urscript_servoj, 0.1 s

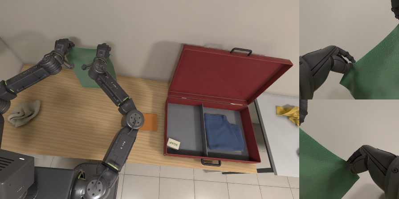R joints 87 25 -69 77 19 -57 59, 754 -101 1265, 68 1 -74, 74 2 68, 0, tips 14 41 100, 13 53 105, 3 51 105, -10 45 102, -23 47 92. L joints 93 23 -79 76 21 -56 68, 754 80 1265, 68 -1 -73, -73 1 -68, 0, tips 14 -42 101, 25 -46 105, 2 -48 106, -11 -41 102, -23 -43 92. Torso joints 787. Base. Camera 120 -328 1965, 45 -7 -89, 7 -99 12
servoj([1.5161, 0.4288, -1.1979, 1.3434, 0.3304, -0.9884, 1.0349]) # right
rq_move(255) # right
set_thumb([0.014, 0.041, 0.100]) # right
set_index([0.013, 0.053, 0.105]) # right
set_middle([0.003, 0.051, 0.105]) # right
set_ring([-0.010, 0.045, 0.102]) # right
set_little([-0.023, 0.047, 0.092]) # right
servoj([1.6229, 0.4021, -1.3777, 1.3199, 0.3633, -0.9843, 1.1805]) # left
rq_move(255) # left
set_thumb([0.014, -0.042, 0.101]) # left
set_index([0.025, -0.046, 0.105]) # left
set_middle([0.002, -0.048, 0.106]) # left
set_ring([-0.011, -0.041, 0.102]) # left
set_little([-0.023, -0.043, 0.092]) # left
set_torso([0.787])
set_base([0.000, 0.000, 0.0000])

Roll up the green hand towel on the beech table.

servoj([1.4663, 0.4855, -1.1994, 1.4860, 0.3222, -1.0689, 1.0692]) # right
set_thumb([0.016, 0.058, 0.090]) # right
set_index([0.016, 0.033, 0.098]) # right
set_middle([0.003, 0.042, 0.101]) # right
servoj([1.5879, 0.4559, -1.3809, 1.4569, 0.3649, -1.0662, 1.2102]) # left
set_thumb([0.017, -0.063, 0.088]) # left
set_index([0.017, -0.031, 0.098]) # left
set_middle([0.004, -0.037, 0.101]) # left
